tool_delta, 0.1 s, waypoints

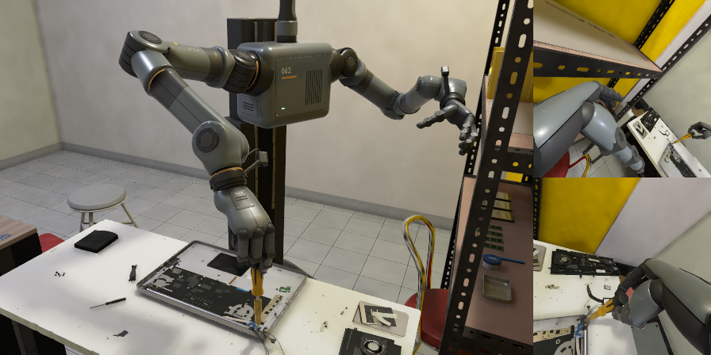R -17 408 599, 3 100 -5, 48 -6 -88, 7, tips 16 29 123, 25 60 125, 6 45 63, -14 43 56. L 449 287 1006, -76 38 -52, -60 -12 79, 96, tips 17 13 122, 29 -106 124, 6 -107 125, -18 -107 121. Camera 582, 0 38 92, 100 -1 0

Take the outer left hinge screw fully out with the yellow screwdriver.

R501499500500498534493t504518495i498482494m500500501r500500501 L500500500
